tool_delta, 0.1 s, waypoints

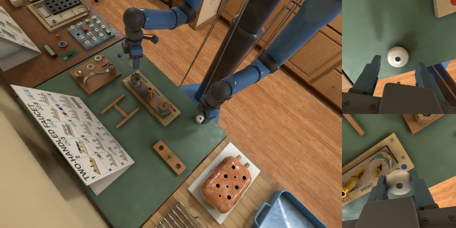R -82 688 563, -4 100 -3, -39 2 92, 43. L 254 764 342, 0 100 0, -24 0 97, 63. Base. Camera 1702, 12 91 40, 99 -13 0

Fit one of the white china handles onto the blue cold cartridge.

R510459492499497500489 L500500499500500500500 B501500500
